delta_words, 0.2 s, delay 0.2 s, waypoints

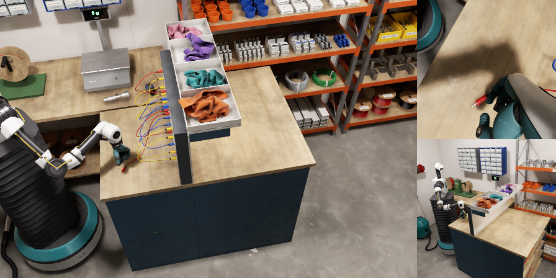R -513 1639 1334, 9 79 -61, 5 61 79, 8, tips 17 31 107, 18 64 108, 6 43 74, -10 40 67, -22 39 60. Base. Camera 1691, -2 73 68, 100 3 0

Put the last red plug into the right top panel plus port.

R left 2 away 3 tipnear 5 cw 25 tipright 11 close 1t500500500i500500500m500500500r500500499l500500500 B500500500
